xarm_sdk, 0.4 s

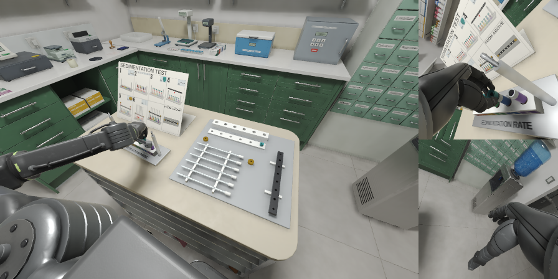R 415 -340 1116, 0 0 -100, 88 -48 0, 81, tips 13 -10 103, 18 89 104, 3 90 105, -11 90 102, -24 88 86. L 384 506 953, 15 29 -95, -85 -45 -27, 11, tips 13 -28 104, 20 -52 105, 5 -51 105, -9 -36 47, -18 -35 43. Base. Head 29 45. Camera 122 40 1397, 62 35 -70, 49 -87 0
right.set_servo_cartesian([415.4, -339.9, 1116.4, 179.8, 0.0, 61.3])
right.set_gripper_position(850)
right.move_thumb(12.6, -10.4, 103.3)
right.move_index(17.7, 89.0, 104.3)
right.move_middle(3.3, 89.6, 105.3)
right.move_ring(-10.5, 89.9, 102.2)
right.move_little(-23.6, 87.9, 85.7)
left.set_servo_cartesian([384.5, 506.2, 952.8, -164.2, 10.4, -59.3])
left.set_gripper_position(112)
left.move_thumb(12.8, -27.9, 104.0)
left.move_index(19.7, -51.7, 104.8)
left.move_middle(4.9, -50.5, 104.9)
left.move_ring(-8.8, -35.7, 47.0)
left.move_little(-18.4, -35.3, 42.9)
base.move(0.0, 0.0, 0.0)
head.move(29.3, 44.7)

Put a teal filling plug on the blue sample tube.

right.set_servo_cartesian([415.2, -339.8, 1116.4, 179.8, 0.0, 61.3])
right.move_ring(-10.6, 89.9, 102.2)
left.set_servo_cartesian([384.2, 505.0, 949.6, -168.3, 7.5, -60.0])
left.set_gripper_position(0)
left.move_thumb(14.2, -35.6, 101.7)
left.move_index(18.8, -46.4, 103.1)
left.move_middle(4.9, -48.4, 104.2)
left.move_ring(-8.9, -35.9, 46.7)
left.move_little(-18.1, -35.3, 42.9)
base.move(-0.1, 0.0, 0.0)
head.move(29.2, 44.7)
